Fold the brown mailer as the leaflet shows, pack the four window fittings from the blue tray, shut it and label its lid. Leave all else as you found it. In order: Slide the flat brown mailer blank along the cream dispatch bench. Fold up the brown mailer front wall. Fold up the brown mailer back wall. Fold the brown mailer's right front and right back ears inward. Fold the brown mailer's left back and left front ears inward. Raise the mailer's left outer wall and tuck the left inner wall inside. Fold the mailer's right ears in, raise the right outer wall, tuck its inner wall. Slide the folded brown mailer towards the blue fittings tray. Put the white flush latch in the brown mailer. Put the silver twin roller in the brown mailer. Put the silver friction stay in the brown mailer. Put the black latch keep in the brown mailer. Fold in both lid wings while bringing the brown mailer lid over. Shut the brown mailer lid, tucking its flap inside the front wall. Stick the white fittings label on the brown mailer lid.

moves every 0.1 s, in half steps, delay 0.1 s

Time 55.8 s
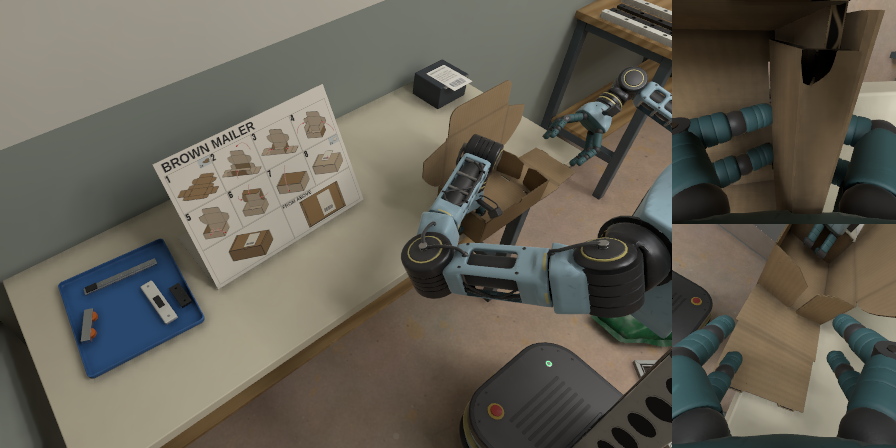C549 R639711493428550451430444545080t518452631i519548631m481549632r481452632e726698462 L563730444488599491422485440004t519507608i519487607m481486608r481506608e536682381

R545522510536478521500
R546530509537478523500
R546536506537478523500
R549542503536478521500
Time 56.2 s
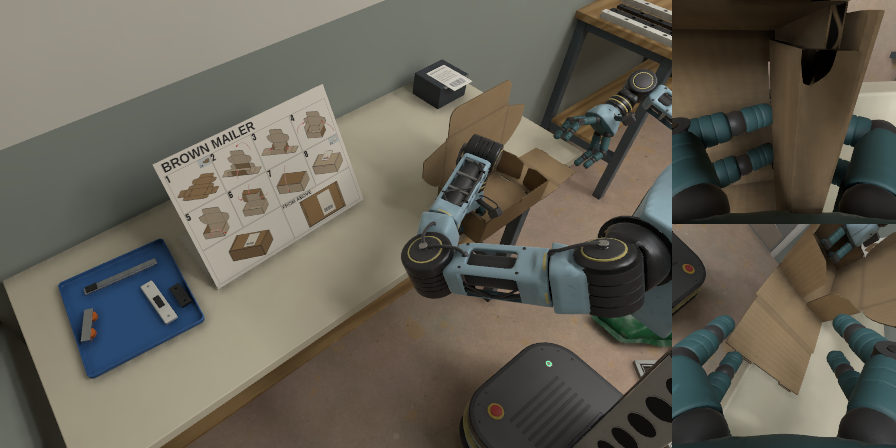C549 R647715495427550453435428524080t518452631i519548631m481549632r481452632e728699458 L563730444488599491422485440004t519507608i519487607m481486608r481506608e536682381

R548550502536480521500
R551558502536480521500
R551566502535480522500
R554578502537478523500
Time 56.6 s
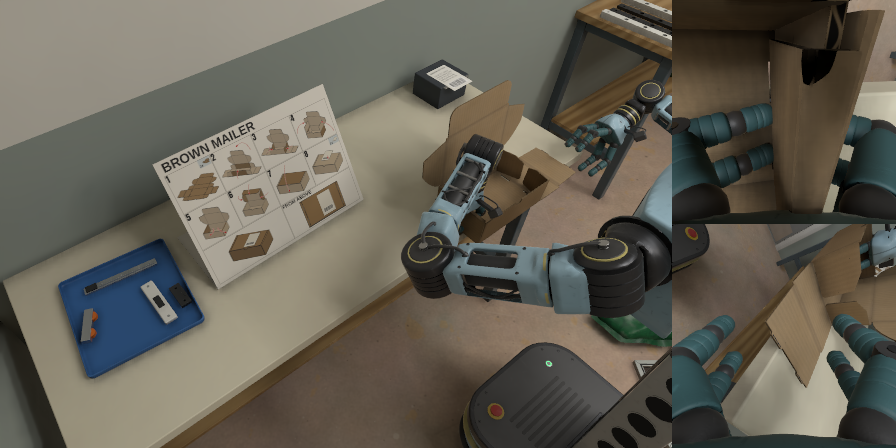C549 R655724496426550455443418501080t518452631i519548631m481549632r481452632e730702452 L563730444488599491422485440004t519507608i519487607m481486608r481506608e536682381

R554592499536478521500
R548606496535480520500
R526604490528486515500
R492588477
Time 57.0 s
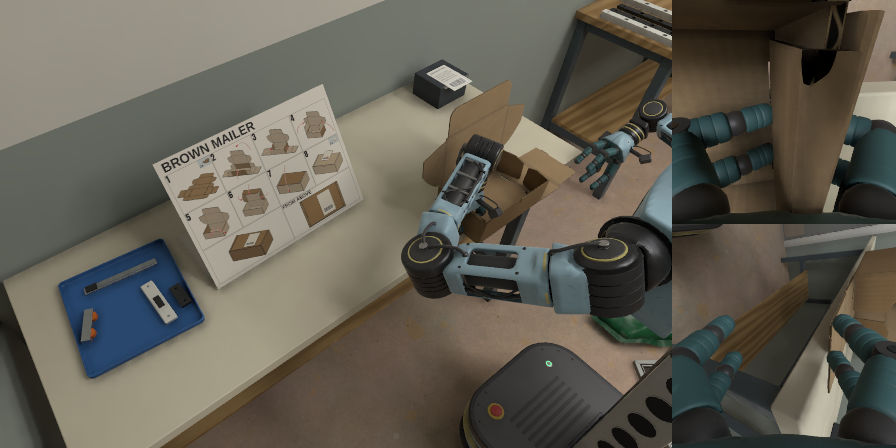C549 R663740496425549456455413479080t518452631i519548631m481549632r481452632e729705448 L563730444488599491422485440004t519507608i519487607m481486608r481506608e536682381

R463556466508496503500
R448520458 Lt500495497r500491493
R452496463e499506484
R468490475
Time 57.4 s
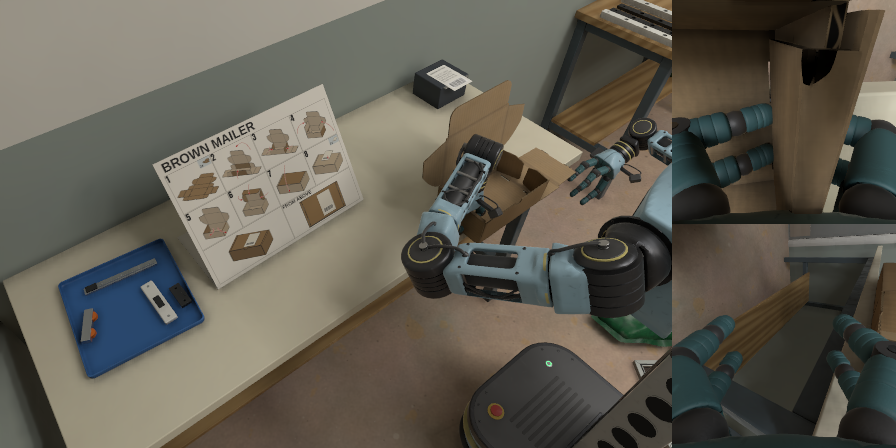C549 R655747490425550457457413475080t518452631i519548631m481549632r481452632e727708444 L563730444488599491422485440004t519507608i519487607m481486608r481506608e536682381

hold
hold
hold
hold
R489470497t500507495i500491492m500492494r500508493
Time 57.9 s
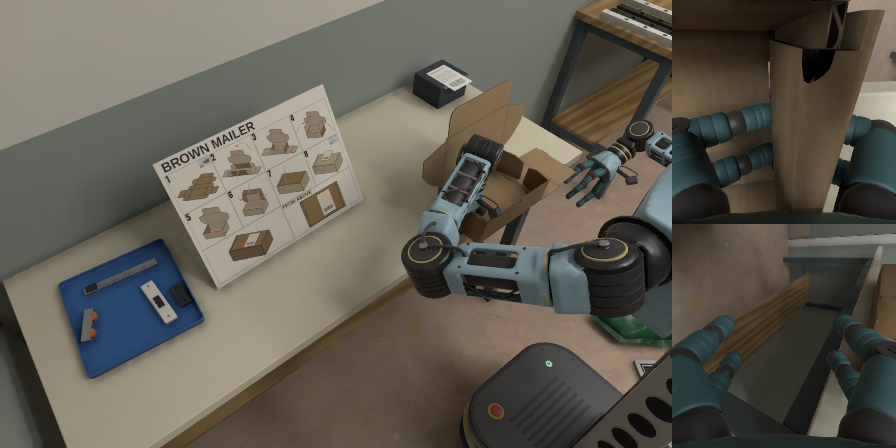C549 R654746489425550457457413475080t518452631i519548631m481549632r481452632e727708444 L563730444488599491422485440004t519507608i519487607m481486608r481506608e536682381

R476442495500498500500t500512488i500488488m500490490r500510488
R464414487501496499500t500515485i500484484m500487486r500514485
R458404482t500515485i500486485m500485484r500515485
R454398477502494496500t500510489i500489489m500488487r500512488
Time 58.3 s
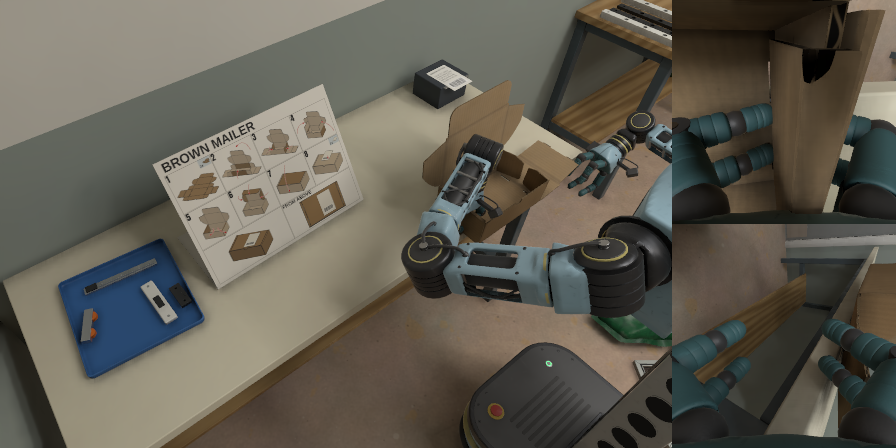C549 R650735488426551456456414474049t518468617i519533617m481535619r481466618e728707445 L563730444488599491422485440004t519507608i519487607m481486608r481506608e536682381

R450398476503492494500t500504498i500493497m500492497r500508497
R443404480506488492500t500512494i500481491m500481492r500519491
R434412485507486490500t500518489i500474482m500474482r500526482
R427420489509484489500t500518487i500475481m500474480r500525480
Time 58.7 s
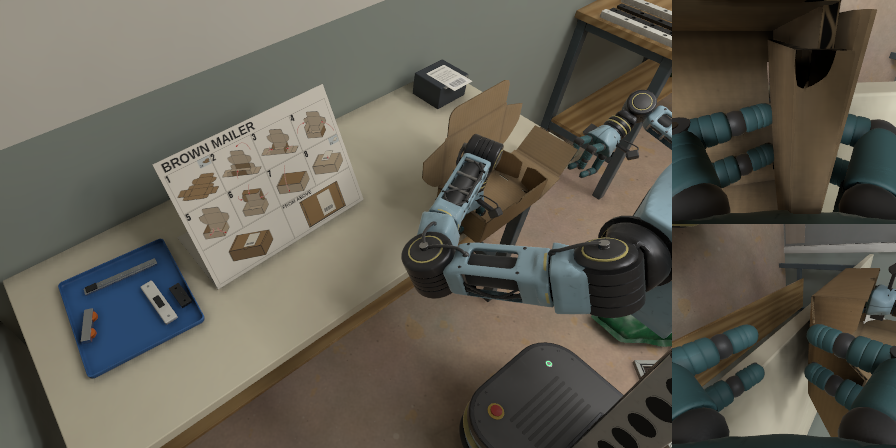C549 R641719484431555454454417469017t519481609i519515608m481516609r481485608e727704452 L563730444488599491422485439004t519506608i519486608m481487607r481507608e536682381

R423426490508486488500t500495501i500508502m500508500r500492501
R418434489509492486500t500487505i500520510m500524510r500480510
R416442488510496485500i500522511m500529511
R413454486512500486500m500525507 L500506497500502500500
